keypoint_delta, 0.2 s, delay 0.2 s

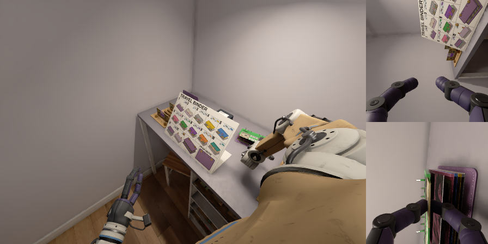R 460 611 559, 61 28 74, -18 96 -22, 0, tips 0 -5 145, 0 8 145. L -153 440 253, 15 0 99, 0 100 0, 24, tips 0 20 146, 0 -20 147. Base. Head -40 39. Camera 669, 0 63 77, 100 0 0

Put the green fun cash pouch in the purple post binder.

R508480510487561484482556476t500528480i500459469 L500500500500496500500505500t500501500i500499499 B500500500 E501500
